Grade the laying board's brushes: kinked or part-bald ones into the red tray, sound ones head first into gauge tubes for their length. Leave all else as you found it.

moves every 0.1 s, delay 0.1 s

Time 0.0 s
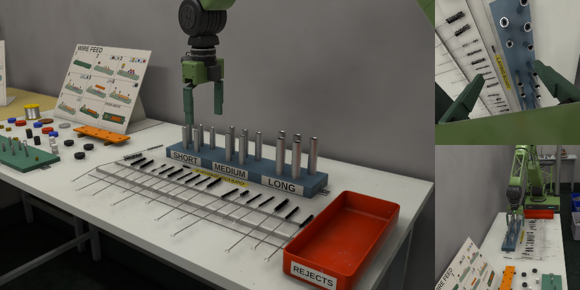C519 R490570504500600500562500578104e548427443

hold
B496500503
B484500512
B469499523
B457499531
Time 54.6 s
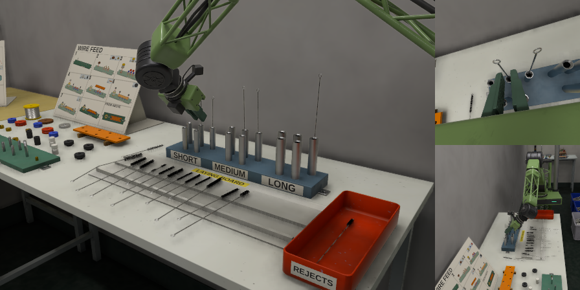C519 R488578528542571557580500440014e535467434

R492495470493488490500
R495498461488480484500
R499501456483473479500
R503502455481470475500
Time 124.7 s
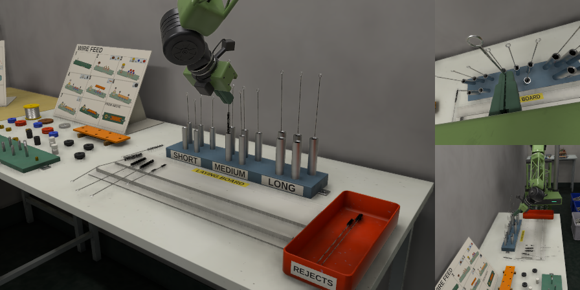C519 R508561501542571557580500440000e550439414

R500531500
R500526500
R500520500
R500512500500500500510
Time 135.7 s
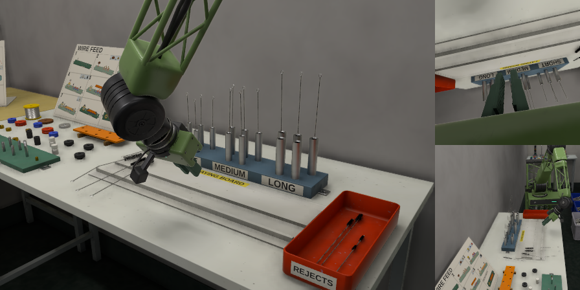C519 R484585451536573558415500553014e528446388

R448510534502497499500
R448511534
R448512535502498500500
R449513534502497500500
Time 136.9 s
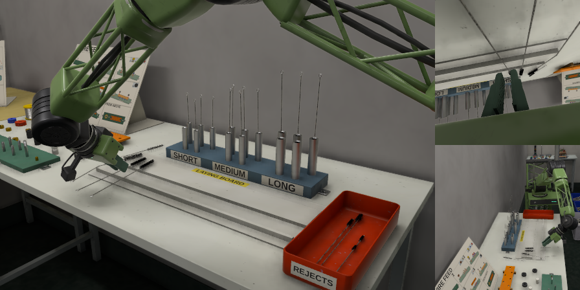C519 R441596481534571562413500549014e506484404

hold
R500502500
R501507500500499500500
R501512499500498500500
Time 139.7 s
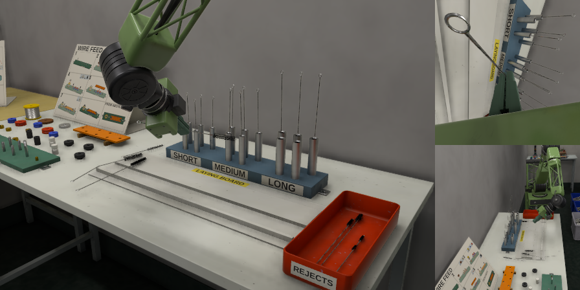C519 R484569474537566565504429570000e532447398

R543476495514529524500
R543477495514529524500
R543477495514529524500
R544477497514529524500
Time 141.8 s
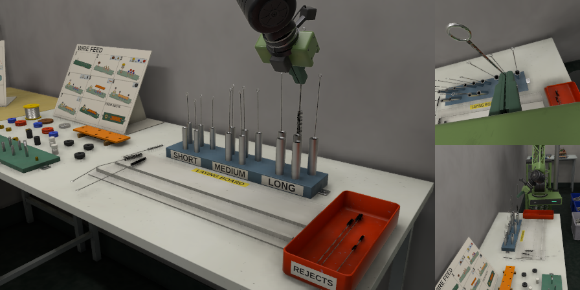C519 R546542472542570557580500440000e581411391

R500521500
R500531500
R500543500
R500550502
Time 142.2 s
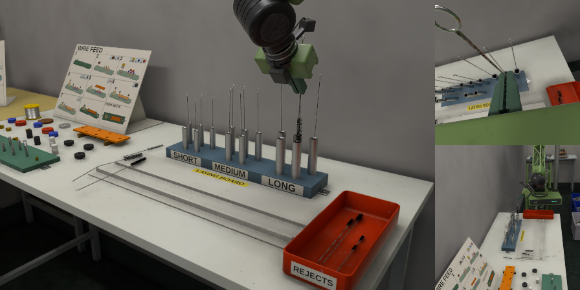C519 R546549472542569558580501440002e576414394

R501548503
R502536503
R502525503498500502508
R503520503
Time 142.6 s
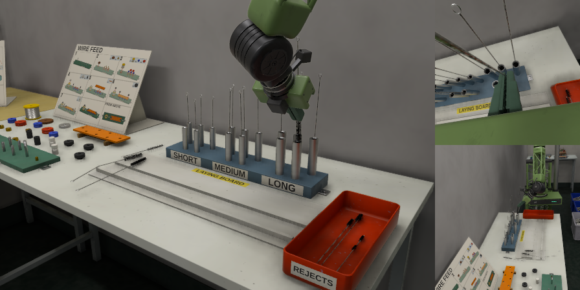C519 R545562472543569558580500440001e567421400

hold
hold
hold
hold
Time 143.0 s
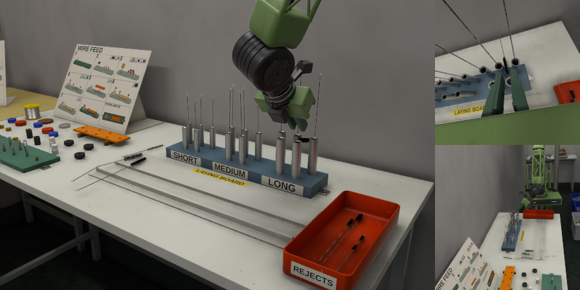C519 R546568473542571557580500440014e566423403

R499500500
hold
hold
hold
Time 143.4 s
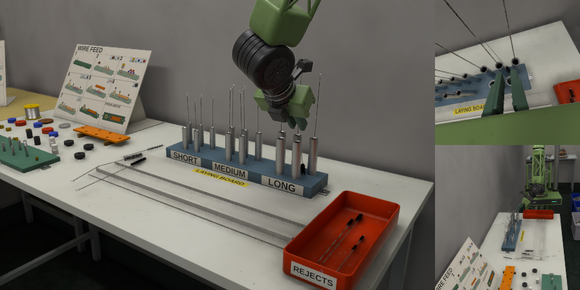C519 R546567472542571557580500440014e566422403

hold
R496498495
R490496490499499499500
R478494483497494495500
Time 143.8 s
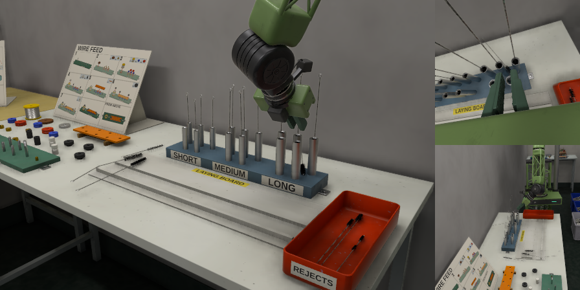C519 R545567472542571557580500440014e566422402

R465495479494488490500
R455498482490482484500
R451501488487477480500
R451504494486475479500
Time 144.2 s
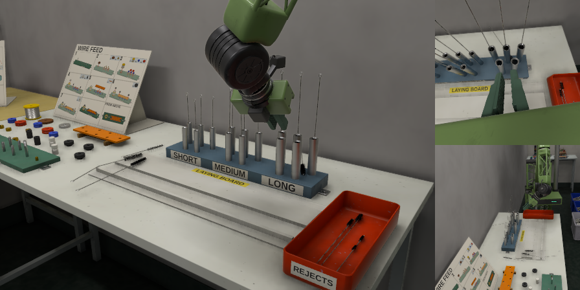C519 R531565464543570557588483456014e559424396

R453506498485474478500
R454509502485473478500
R456510503486473478500
R457510506486473479500
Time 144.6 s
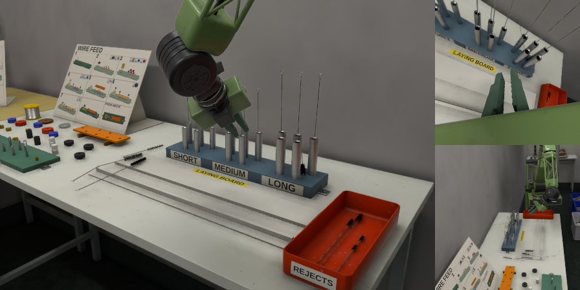C519 R510568463543569558586448499014e546432395

R457511507486474479500
R457512508486474479500
R457512509486474479500
R459512510486474479500
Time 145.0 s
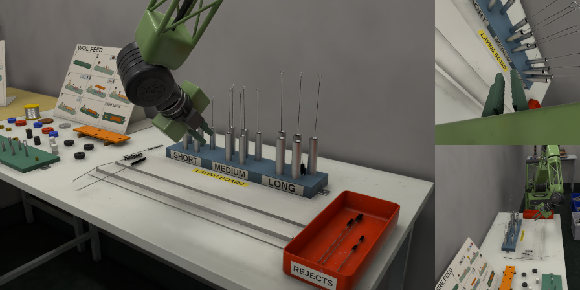C519 R491572467542569559557429542014e535443396

R459513511487474479500
R460514511487474479500
R460514511487475479500
R461514512487475480500
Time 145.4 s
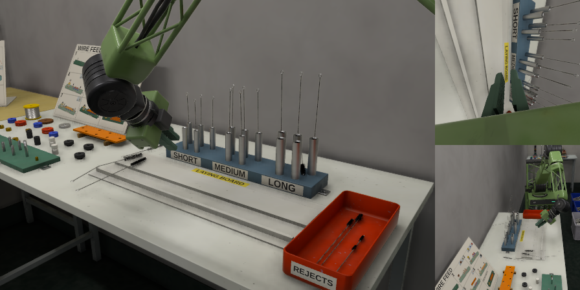C519 R473578472541569560512431571014e524455399

R461515513486475480500
R462515514486475480500
R463516513487475480500
R464516513487475480500
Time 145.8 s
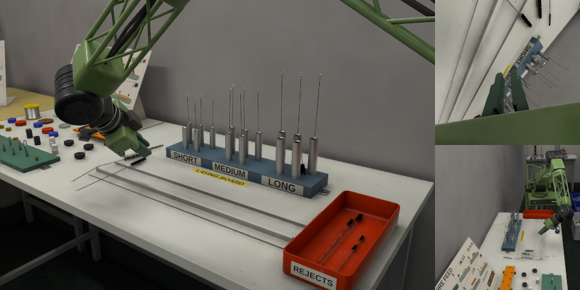C519 R456584477540570560465451580014e514469402

R464516514487475480500
R465518514488476481500
R469518513489478483500
R478514509492483487500
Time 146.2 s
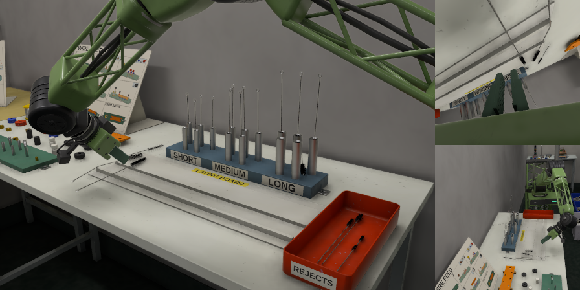C519 R441591484538570560427483567014e506485406

R488509506495489492500
R495504502498495496500
R499502501
hold
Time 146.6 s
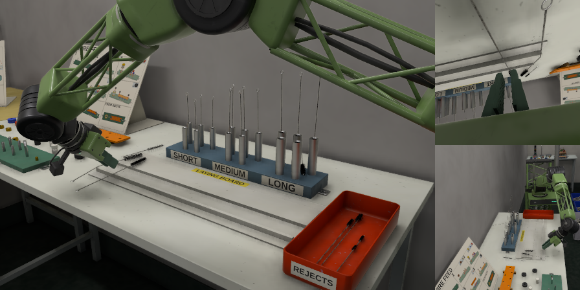C519 R434596486538571560415500553014e502494408

hold
R502495499500500501516
R506489498501501502500
R517481495504505505500
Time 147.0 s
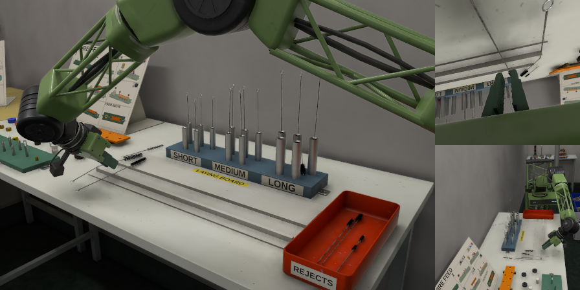C519 R434595486538571560415500553015e502493408

R526478492507510510500
R533478491510515515500
R535482491513518518500
R535485490514519520500
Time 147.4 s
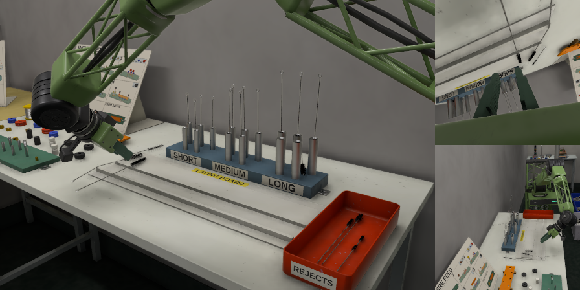C519 R445586483536569562425482563030e509478405

R534485490514519520500
R533487491514520520500
R532489491515520520500
R532489491515520520500
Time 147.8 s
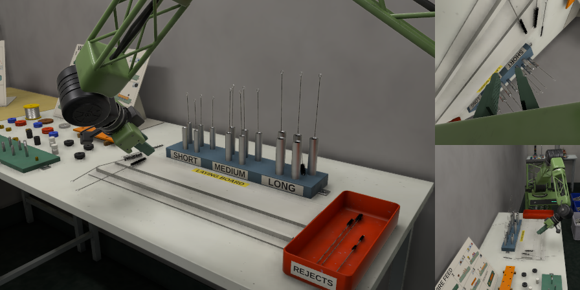C519 R459580479534565567456448573030e518464401

R533489491514520520500
R534490491514520520500
R535489490515521521500
R535490490516521521500
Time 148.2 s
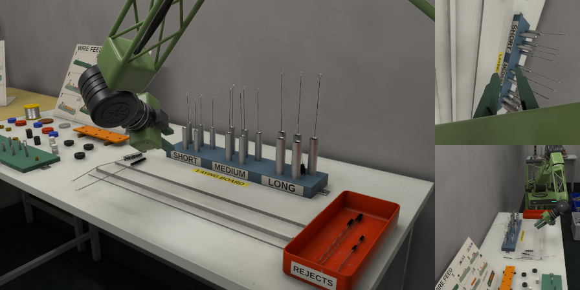C519 R474575475536560572496424565030e524454397

R536489491516521521500
R537490490516522522500
R539490490516522522500
R539491489516522522500
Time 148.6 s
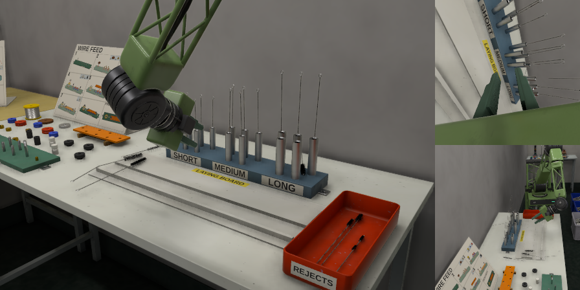C519 R490571470541554574540417539030e530446394

R539490489516522523500
R540491489516523523500
R541491490517523524500
R541491490518523524500
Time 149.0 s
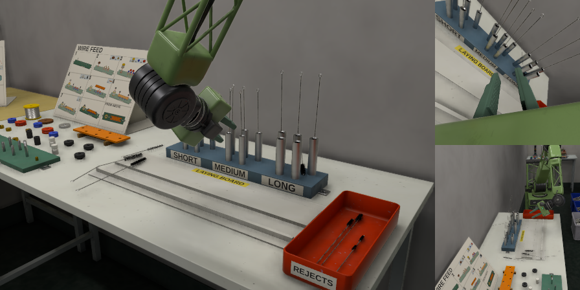C519 R507567465547550572573432500030e537439392

R541491489517524524500
R541492490517524524500
R539493492516522522500
R528494496511516516500
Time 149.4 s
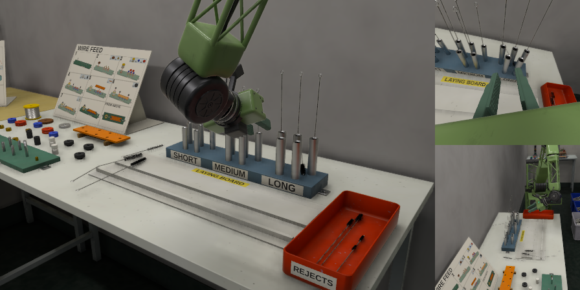C519 R525563460554549568584467457030e545433391

R516497500507510509500
R507499501503505504500
R502500500
R500499499500500500500
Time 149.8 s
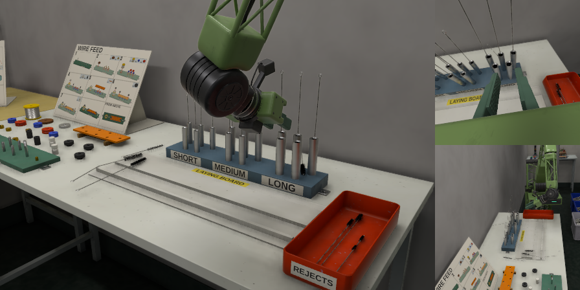C519 R534562459557550565579487441030e549429392

hold
R500500500500500500486
R500496501
R499490502499499500500
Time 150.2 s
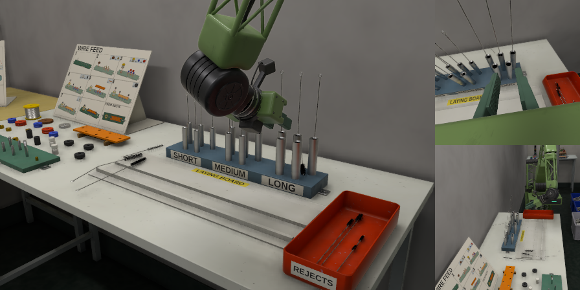C519 R534561459557550565579487440029e549429392

R498483505495498500500
R497478509490497501500
R495475514483496502500
R493476518478494503500
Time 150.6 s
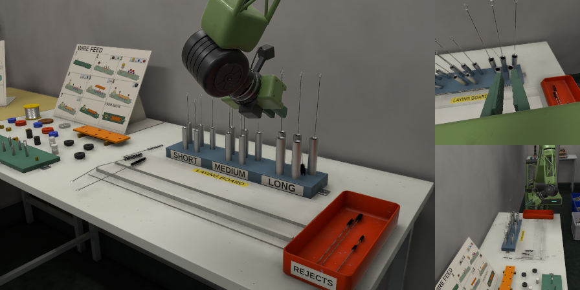C519 R533555461555556563581483444016e556424391

R492479520476493504500
R492481519476493503500
R493482520476493503500
R493483520476493503500
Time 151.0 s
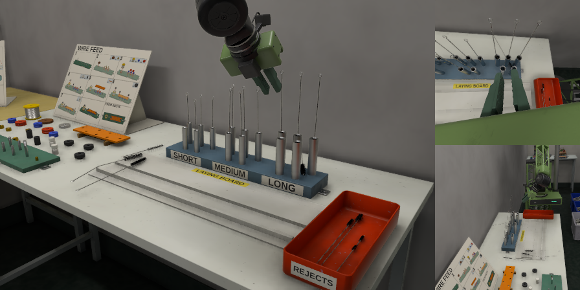C519 R530545469546577544587471460016e570417394

R493483521475493503500
R493484523474493503500
R495484523475493503500
R497486521477493503500
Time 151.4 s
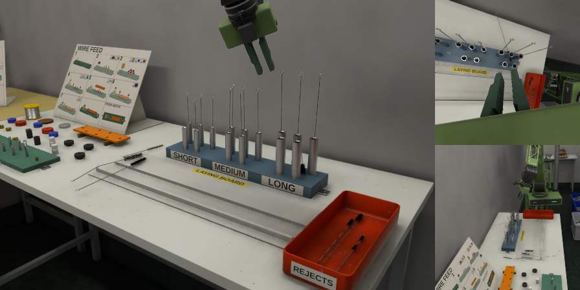C519 R527537478539591516592465481016e576418404

R499489517481494502500
R501494513487496501500
R501497507493498501500
hold
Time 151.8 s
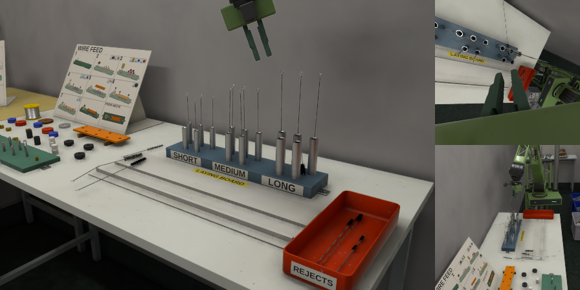C519 R526532486534594493594466499016e577423415

hold
hold
hold
B500500496
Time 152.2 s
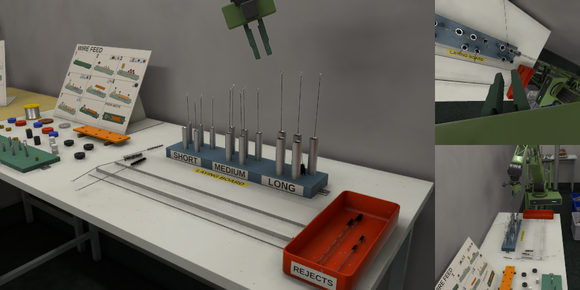C519 R527532487534594491594466501016e577423417

B500500482
B500500464
B500500452
B500500451
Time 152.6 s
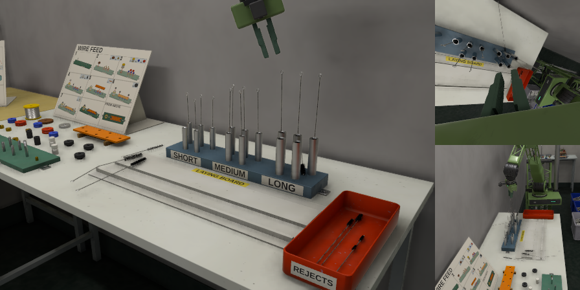C519 R535532494533594490594466495016e582423421

B500500460
B500500477
hold
hold
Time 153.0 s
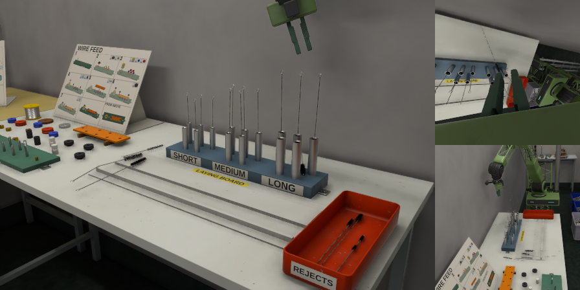C519 R555532507531594486593466484016e592423430

hold
hold
R500501500
R500504501
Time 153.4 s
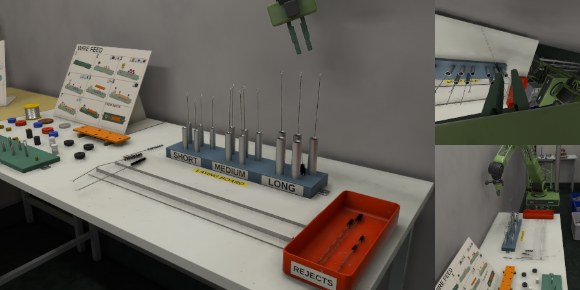C519 R554532507532594486593466484016e592423429

R501510503
R502519505
R503527507
R504537508500499500500
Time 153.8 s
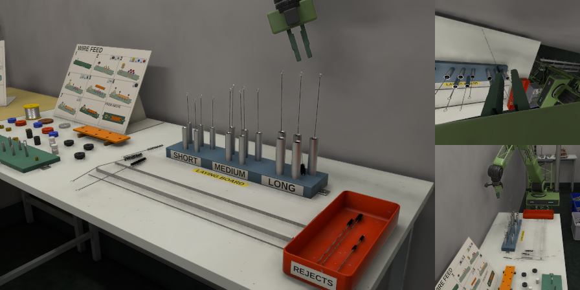C519 R555538509532594486593466484016e591425432

R504545509
R503550509
R503552507
R502552504
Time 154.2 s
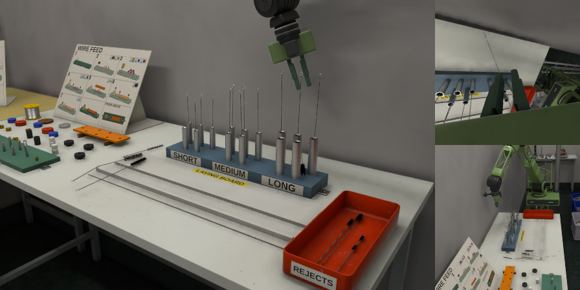C519 R556558512532594486593466485016e588432440

R501552501
R500551500
R500549500
R500542500
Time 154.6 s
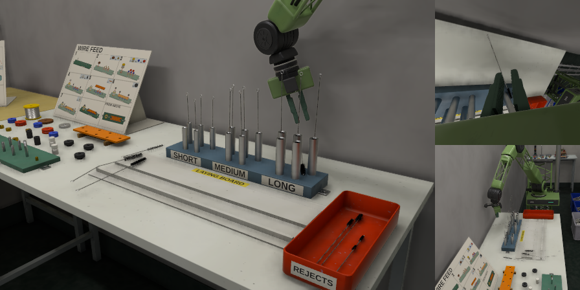C519 R557581513532594486593466485016e582442449

R500533500
R500521500
R500513500
R500506500
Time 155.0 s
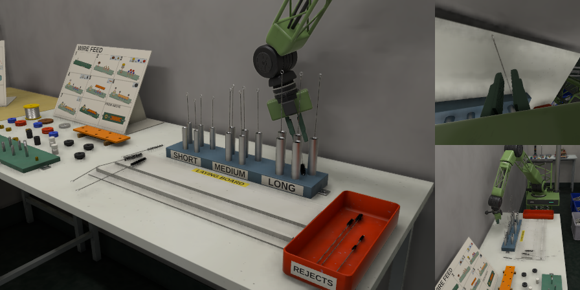C519 R557594513532594486593466485016e579449455

hold
hold
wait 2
R501505500
R502512499
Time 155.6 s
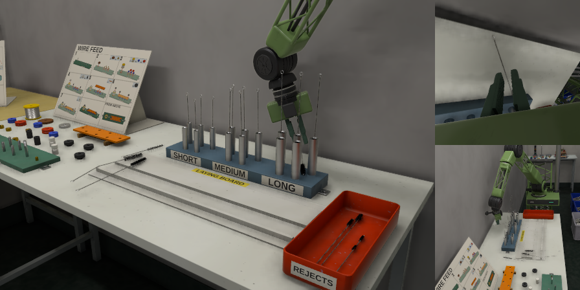C519 R557595513532594486593466485016e578450456

R503516499
R503515499
R502510499
R501505499500500499484
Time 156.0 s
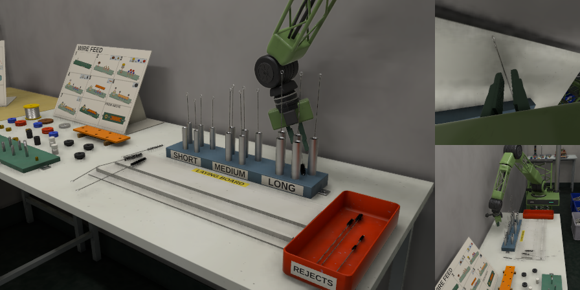C519 R558601513532594486593466485016e577453458

hold
hold
hold
hold
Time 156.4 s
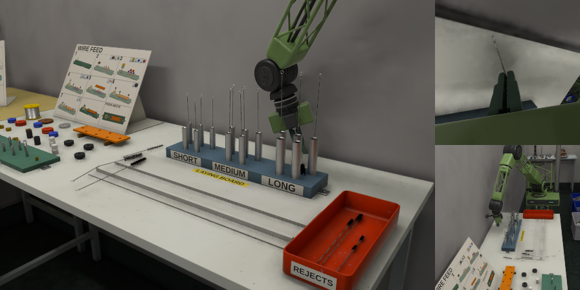C519 R558602512533593486593465485001e577454459

hold
hold
R500497500
R500492500
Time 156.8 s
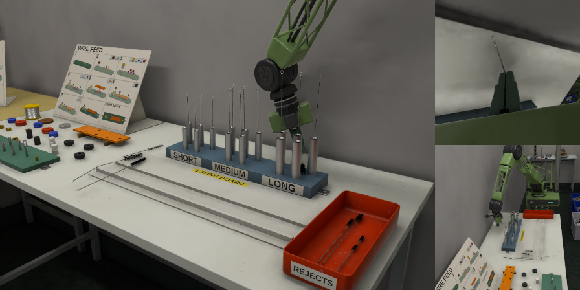C519 R558602512533593486593465485000e577454459

R500481500
R500471500
R500459499
R500451500
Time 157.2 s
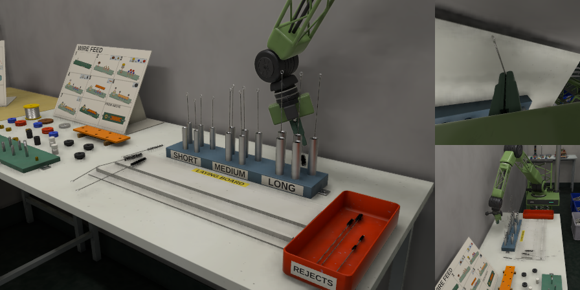C519 R558594512533594486593465485000e579449456

R501446500
R501445500
R501444500
R500445500
